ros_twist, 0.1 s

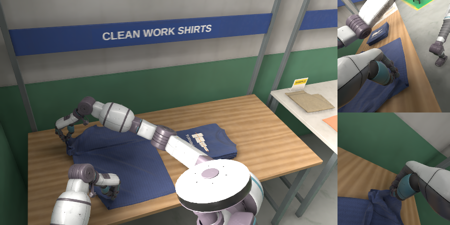R 1050 -153 117, 9 7 -99, 77 63 12, 0, tips 20 47 153, 29 63 155, 6 62 153. L 621 -18 70, 0 0 -100, 41 91 0, 0, tips 21 -67 146, 35 -61 153, 6 -52 149. Base. Camera 49 607 1262, 34 -70 -62, -87 -49 8

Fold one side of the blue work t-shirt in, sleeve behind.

right_twist: {linear: {x: -0.062, y: -0.087, z: 0.085}, angular: {x: 0.10, y: -0.11, z: 0.04}}
right_gripper: {position: 0.000}
right_thumb: {thumb_x: 0.000, thumb_y: 0.000, thumb_z: 0.000}
right_index: {index_x: 0.000, index_y: 0.000, index_z: 0.000}
right_middle: {middle_x: 0.000, middle_y: 0.000, middle_z: 0.000}
left_twist: {linear: {x: -0.013, y: 0.006, z: 0.025}, angular: {x: 0.03, y: -0.09, z: -0.10}}
left_gripper: {position: 0.000}
left_thumb: {thumb_x: 0.000, thumb_y: 0.000, thumb_z: 0.000}
left_index: {index_x: 0.000, index_y: 0.000, index_z: 0.000}
left_middle: {middle_x: 0.000, middle_y: 0.000, middle_z: 0.000}
cmd_vel: {linear: {x: 0.000, y: 0.000}, angular: {z: 0.00}}
